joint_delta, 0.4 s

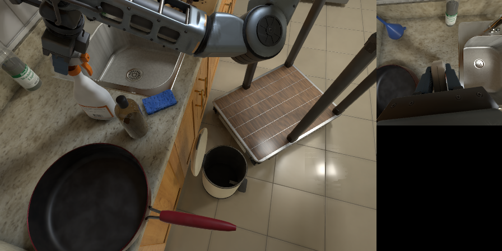R joints -38 65 58 85 120 86 2, 1009 -12 1149, 41 -29 -86, -57 -82 1, 32. Torso joints 474. Camera 914 473 1534, -18 -42 -89, -87 49 -5

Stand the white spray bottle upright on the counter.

R499497503500502501500528
